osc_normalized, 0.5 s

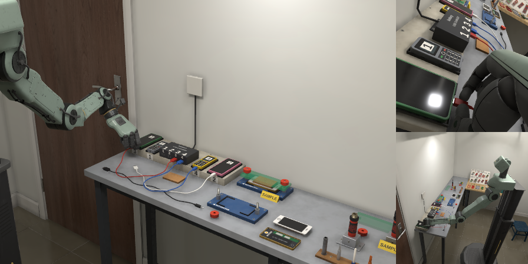R 712 -36 833, 14 -10 -98, -38 -92 4, 0, tips 21 43 128, 25 68 132, 8 54 76, -13 51 68. Base. Camera -977 -1082 1728, 85 37 -38, 40 -92 0

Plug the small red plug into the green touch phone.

[0.036, -0.006, 0.000, 0.033, -0.009, -0.015, 1.00, 0.000, 0.000, 0.000, 0.000, 0.000, 0.000, 0.000, 0.000, 0.000, 0.000, 0.000, 0.000, 0.000, 0.000, 0.000]
